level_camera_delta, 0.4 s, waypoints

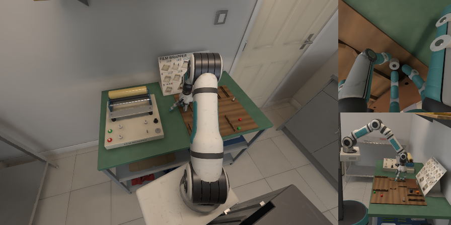R 117 790 700, 0 100 -1, 1 1 100, 35, tips 0 -25 146, 111 -36 131, 15 20 146, -15 21 146, -112 -37 129. Base. Camera 819, 0 77 64, 100 0 0

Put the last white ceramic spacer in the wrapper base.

R500504500500500500492t500504500i502499498m497497500r503496500l500500500 B500500500
